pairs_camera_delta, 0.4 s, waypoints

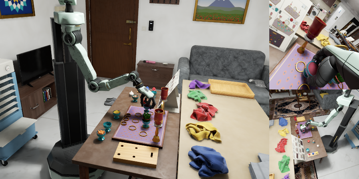R 99 128 1656, -6 92 39, 92 20 -34, 52, tips 19 18 149, 31 90 150, 8 90 150, -13 51 67. Base. Camera 1642, 5 -92 -39

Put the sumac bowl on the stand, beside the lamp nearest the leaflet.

position x=+29 y=+7 z=+33 rotation rx=-0.3 ry=+0.7 rz=-0.7 grip=-15 thumb thumb_x=+0 thumb_y=+16 thumb_z=-2 index index_x=-1 index_y=-9 index_z=-1 middle middle_x=+0 middle_y=-9 middle_z=-2 ring ring_x=+0 ring_y=+0 ring_z=+0 | base forward=-1 left=+0 turn_left=+0.0
